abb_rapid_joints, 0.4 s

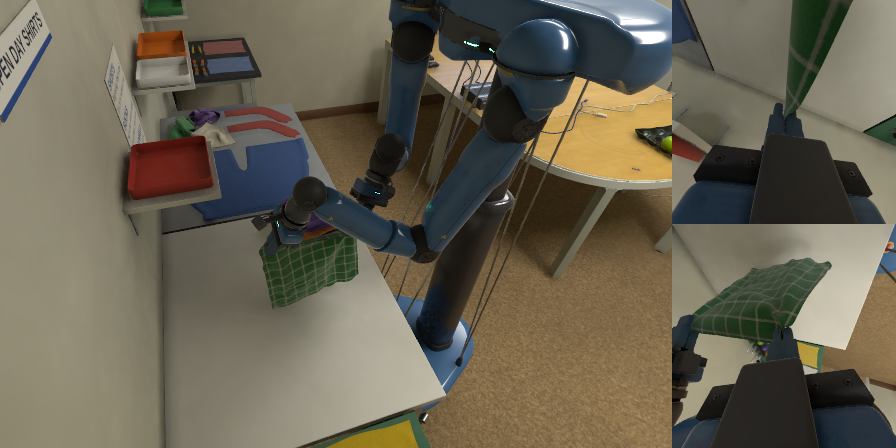R joints -57 -10 140 -14 -102 137, 313 42 299, 44 25 -86, -89 -1 -45, 2. L joints -15 13 115 8 -99 -158, 553 58 299, 41 -25 -88, -1 96 -28, 6. Torso joints 796. Base. Camera 629 756 1023, -25 -69 -68, -95 31 3
T_ROB_R: MoveAbsJ [-57.1,-9.7,139.9,-13.8,-102.2,136.9], vmax, fine, tool0;
T_ROB_R: g_MoveTo 2.1;
T_ROB_L: MoveAbsJ [-14.8,12.7,114.5,8.1,-99.4,-157.9], vmax, fine, tool0;
T_ROB_L: g_MoveTo 5.8;
Set_torso [795.8];
Set_base [0.0,0.0,0.0];

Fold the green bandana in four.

T_ROB_R: MoveAbsJ [-56.9,-9.6,139.8,-13.7,-102.2,136.8], vmax, fine, tool0;
T_ROB_R: g_MoveTo 0.0;
T_ROB_L: MoveAbsJ [-14.8,12.9,114.2,8.1,-99.4,-157.9], vmax, fine, tool0;
T_ROB_L: g_MoveTo 0.0;
Set_base [-61.9,40.1,-0.1];
